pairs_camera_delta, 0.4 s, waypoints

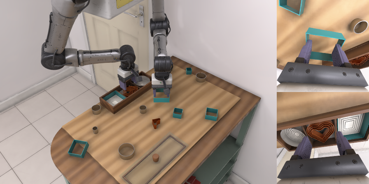R -49 -45 1298, 2 74 67, -73 47 -50, 66. L 114 4 1256, 3 75 66, -100 0 5, 54. Base. Camera 928, -3 -75 -66

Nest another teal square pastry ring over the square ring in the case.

R: position x=-49 y=+46 z=-60 rotation rx=+2.7 ry=+9.4 rz=+8.5 grip=-37 | L: position x=-52 y=-12 z=-7 rotation rx=-0.4 ry=-7.5 rz=-6.6 grip=+3
